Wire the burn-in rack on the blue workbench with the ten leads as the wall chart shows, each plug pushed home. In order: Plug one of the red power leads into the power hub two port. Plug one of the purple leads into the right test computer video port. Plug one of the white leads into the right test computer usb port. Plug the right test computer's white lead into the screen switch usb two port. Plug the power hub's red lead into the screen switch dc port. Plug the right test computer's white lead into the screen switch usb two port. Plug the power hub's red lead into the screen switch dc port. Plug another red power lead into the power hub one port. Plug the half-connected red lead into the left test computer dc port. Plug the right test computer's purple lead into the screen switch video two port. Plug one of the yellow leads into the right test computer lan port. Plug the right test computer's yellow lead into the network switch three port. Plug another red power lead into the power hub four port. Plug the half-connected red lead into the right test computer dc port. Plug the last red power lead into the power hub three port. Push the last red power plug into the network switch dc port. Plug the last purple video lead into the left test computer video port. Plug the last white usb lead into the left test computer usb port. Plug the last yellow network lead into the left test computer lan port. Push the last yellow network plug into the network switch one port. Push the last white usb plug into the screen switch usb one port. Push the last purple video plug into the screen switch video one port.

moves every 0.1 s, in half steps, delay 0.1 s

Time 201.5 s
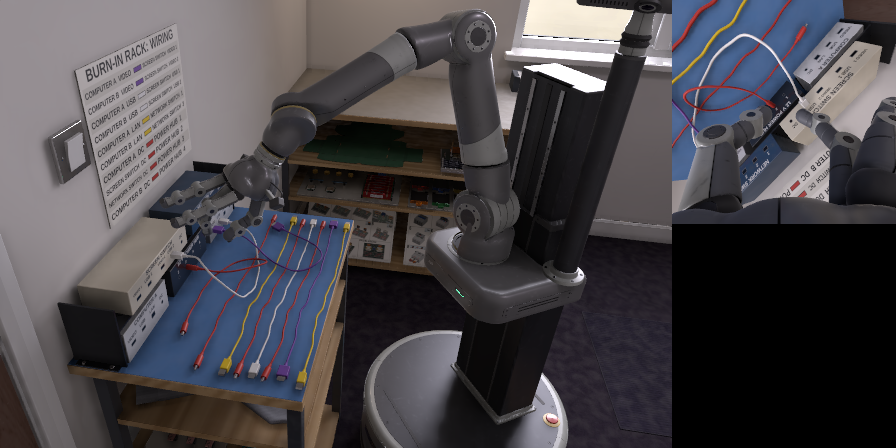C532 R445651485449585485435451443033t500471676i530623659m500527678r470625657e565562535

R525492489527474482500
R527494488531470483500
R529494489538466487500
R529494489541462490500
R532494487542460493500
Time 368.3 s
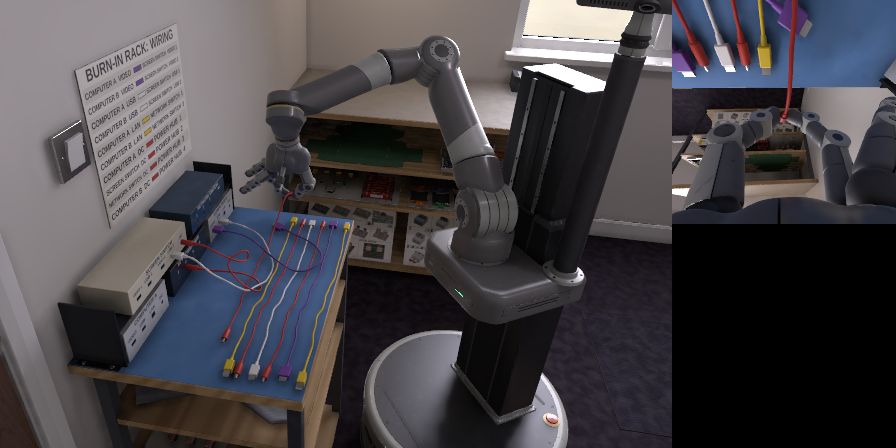C532 R472669569501594533402495517004t500485675i530622659m500512677r470626655e563585581

R485408451506476496500e498460449
R477422429508464496500e489466450
R471454410508452494500e476478458
R464484398508444494500e465492467
R462500393508442496500e461498472
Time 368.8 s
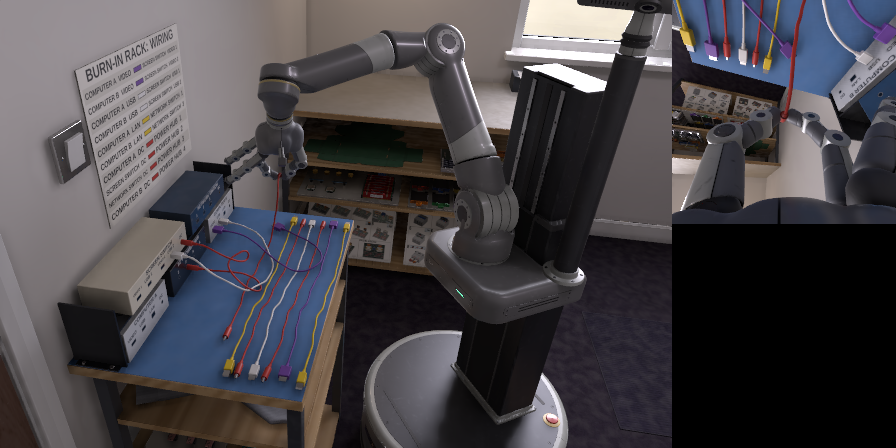C532 R465652549491592538402499478004t500485675i530622659m500512677r470626655e558578569

R463502391507442498500e460502474
R464500393506442500500e462504475
R464500393506440500500e462506475
R466500394508440501500e461508477
R465502396508442503500e461510479
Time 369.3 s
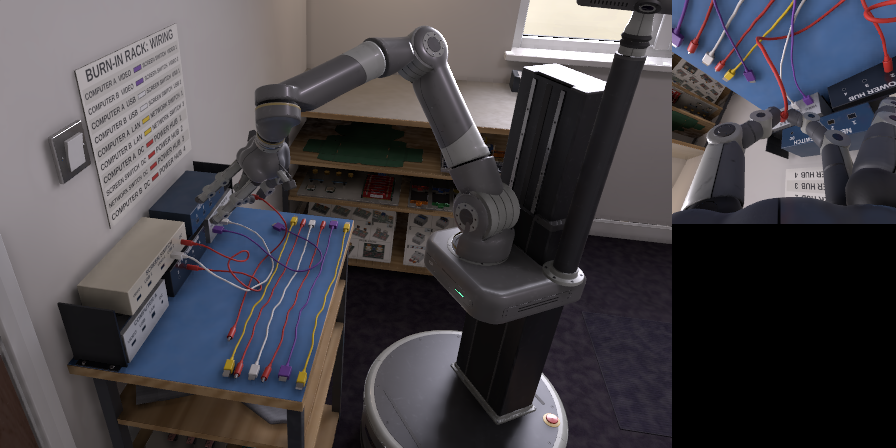C532 R455652519472590534429505429004t500485675i530622659m500512677r470626655e547578561

R463502395505442504500e463512479
R463502395505442504500e462514481
R466508398506442506500e463518486
R466522406506444513500e465522492
R473550424508454521500e467526504
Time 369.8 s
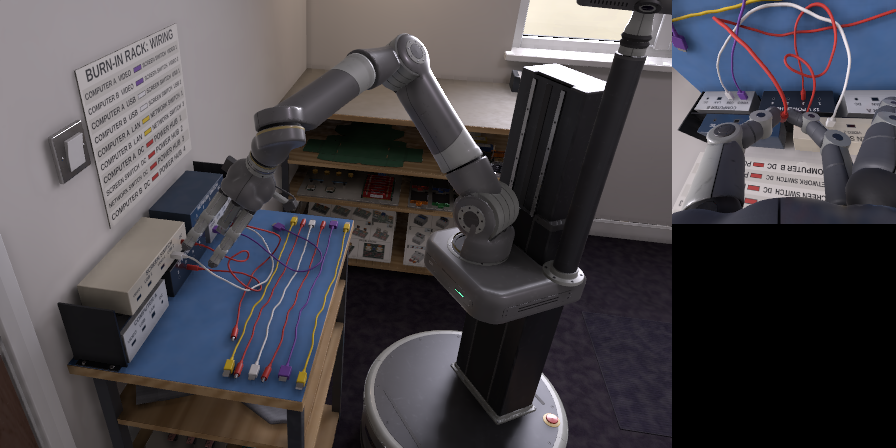C532 R445654490452586520476509403004t500485675i530622659m500512677r470626655e536582555

R478574444506464527500e470528509
R478580463504474527500e472528508
R475576481502484520500e470528503
R472566495502492513500e468528500
R470554503502496507500
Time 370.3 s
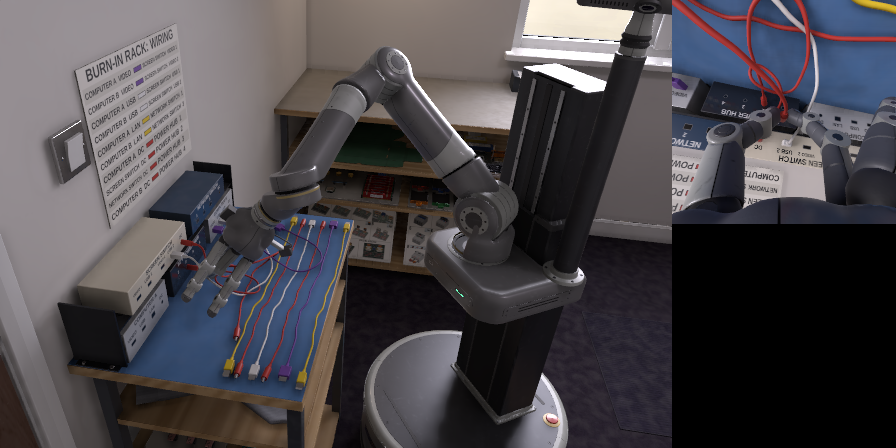C532 R437674480433573513495513401004t500485675i530622659m500512677r470626655e527590554

R473542506503498505500
R477532507
R486518504
R495508503500500500500i500499501
Ri500494505
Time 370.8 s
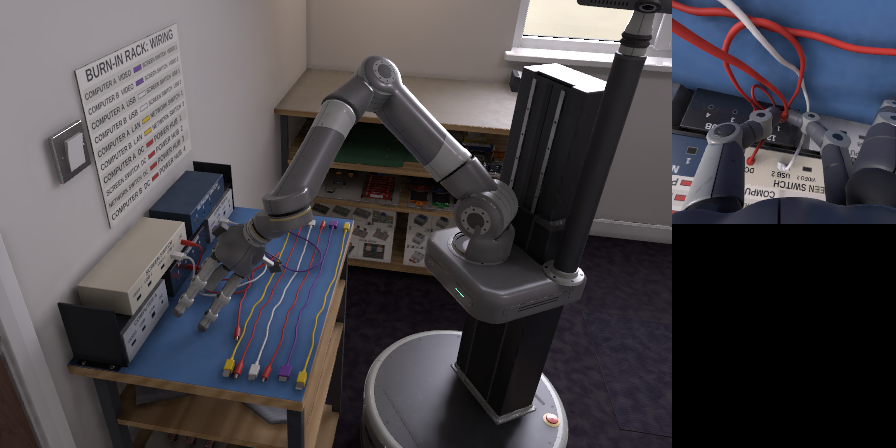C532 R432680481432572512496513401004t500485675i530623658m500512677r470626655e523593553

Ri500490508
Ri500490508
Ri500492507
Ri500492506
hold
